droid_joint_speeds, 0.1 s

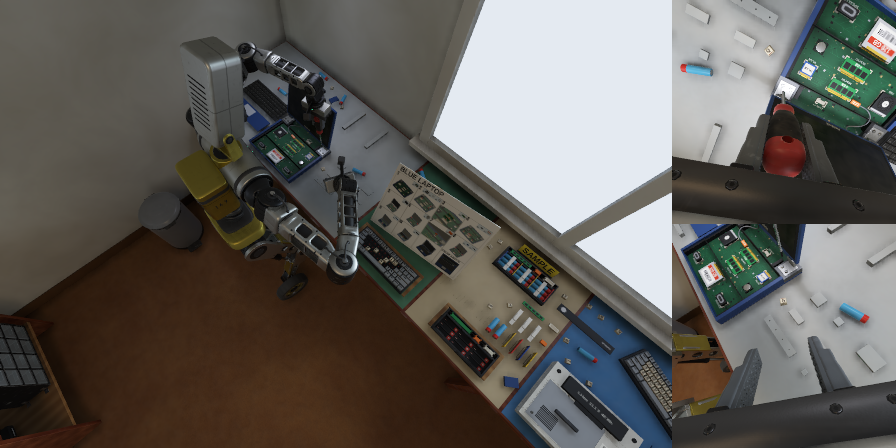R joints 67 82 -78 135 99 -45 -27, 341 -165 189, 22 64 -73, 95 -32 0, 51. L joints 101 25 -95 98 98 -89 -90, 437 68 231, 3 2 -100, -31 95 1, 31. Torso joints 398. Base. Camera -53 -726 1268, 23 34 -91, 79 -61 -2

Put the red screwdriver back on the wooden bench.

[0.14, -0.71, -0.35, -0.30, 0.27, 0.52, -0.44, 0.54, 0.12, -0.06, -0.11, 0.15, -0.06, 0.00, 1.42, 0.80, 0.006, 0.000, 0.000, 0.00]
